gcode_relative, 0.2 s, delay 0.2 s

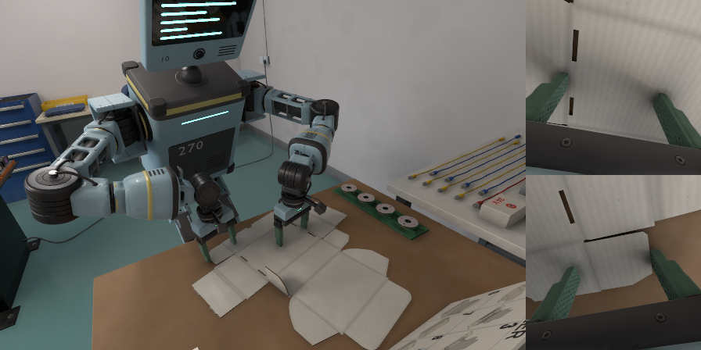R 411 -143 19, 0 5 -100, 8 -100 -5, 82. L 500 58 15, -9 0 -100, 7 -100 0, 99. Base. Camera 1008 -389 575, -72 51 -46, 61 79 -9

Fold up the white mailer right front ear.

T1 G91 G1 X-0.5 Y1.6 Z7.9 A0.0 B0.0 C0.0 S79.9
T2 G91 G1 X0.0 Y0.0 Z0.0 A0.0 B0.0 C0.0 S100.4
